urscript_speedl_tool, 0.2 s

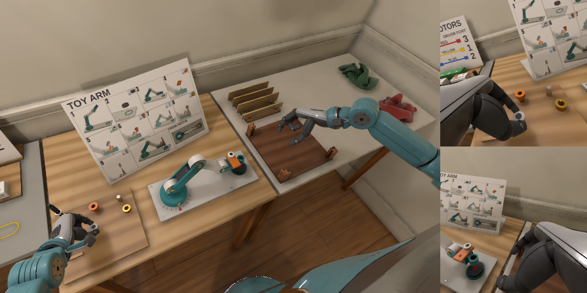R 257 587 484, -51 82 -26, -46 0 89, 29, tips 15 16 124, 15 77 125, 7 44 74. L -309 705 214, 31 91 30, 69 0 -72, 8, tips 15 -31 124, 16 -62 125, 7 -45 62. Base. Camera 771, 6 81 59, 100 -7 0

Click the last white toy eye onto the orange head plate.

speedl(in_tool([0.000, 0.000, 0.000, 0.00, 0.00, 0.00]), a=5) # right
rq_move(178) # right
set_thumb([0.000, 0.000, 0.000]) # right
set_index([0.000, 0.000, 0.000]) # right
set_middle([0.000, 0.000, 0.000]) # right
speedl(in_tool([0.174, 0.142, 0.085, -0.22, 0.01, 0.49]), a=5) # left
rq_move(255) # left
set_thumb([0.000, 0.000, 0.000]) # left
set_index([0.000, 0.000, 0.000]) # left
set_middle([0.000, 0.000, 0.000]) # left
set_base([0.000, 0.000, 0.00])
